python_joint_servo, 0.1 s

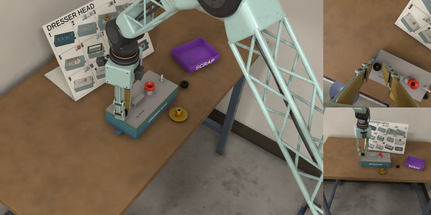R joints 14 45 96 1 39 147, 833 -191 109, 1 1 -100, 32 -95 0, 40. Torso joints 148. Camera 202 599 1249, 35 -57 -74, -81 -58 7
arm.servo_j([0.237, 0.786, 1.673, 0.013, 0.674, 2.570])
arm.gripper.move(0.040)
torso.move(0.148)

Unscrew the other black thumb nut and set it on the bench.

arm.servo_j([0.236, 0.789, 1.666, 0.009, 0.685, 2.730])
